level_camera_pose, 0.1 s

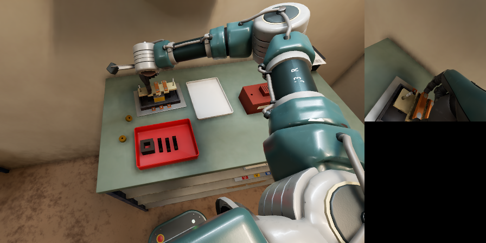R -139 499 495, 0 100 0, -24 0 97, 35, tips 15 12 124, 15 78 125, 7 45 62, -10 43 56, -22 41 51. Base. Head -24 57. Camera 602, 0 84 54, 100 0 0
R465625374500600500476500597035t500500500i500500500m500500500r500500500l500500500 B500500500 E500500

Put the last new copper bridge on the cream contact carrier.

R465625374511599505475498597019t501512499i501488499r500499500l501500500
